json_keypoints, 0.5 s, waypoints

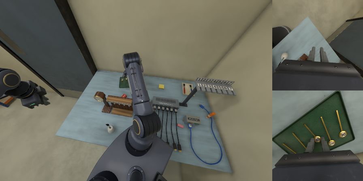R 486 -561 16, 0 -2 -100, 97 23 0, 23. L 543 37 323, 28 -3 -96, 92 -29 28, 16. Base. Head -53 53. Camera 19 -60 741, 36 -48 -80, -79 -61 0
{"right": {"points": [485.4, -558.7, 136.2, 464.6, -566.3, 16.3, 506.9, -556.4, 16.2]}, "left": {"points": [510.0, 40.5, 438.6, 559.9, 31.9, 328.3, 527.1, 42.1, 318.5]}, "base": [0.0, 0.0, 0.000], "head": [-0.917, 0.924]}

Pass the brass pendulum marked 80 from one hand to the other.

{"right": {"points": [499.8, -497.5, 219.8, 498.5, -483.8, 100.2, 518.5, -484.7, 101.6]}, "left": {"points": [536.8, 32.6, 446.4, 585.9, 19.1, 336.3, 554.1, 32.1, 326.3]}, "base": [-0.1, -0.3, 0.001], "head": [-0.915, 0.923]}
